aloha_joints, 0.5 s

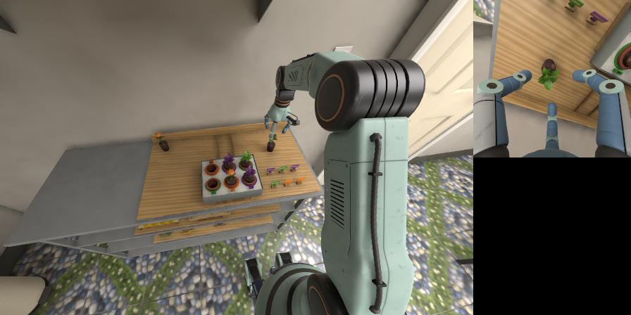R joints 7 31 77 2 63 -93, 562 -65 156, 0 1 -100, 8 100 1, 74, tips 0 -45 147, 39 23 146, -38 22 146. Torso joints 247. Base. Camera 48 198 668, 60 -10 -79, -16 -99 0
[0.118, 0.546, 1.339, 0.028, 1.094, -1.617, 0.52, 0.000, -0.045, 0.147, 0.039, 0.023, 0.146, -0.038, 0.022, 0.146, 0.247, 0.000, 0.000, 0.000]

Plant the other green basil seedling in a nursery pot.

[0.127, 0.578, 1.308, 0.027, 1.090, -1.619, 0.52, 0.000, -0.045, 0.146, 0.040, 0.023, 0.146, -0.039, 0.023, 0.146, 0.247, 0.000, 0.000, 0.000]
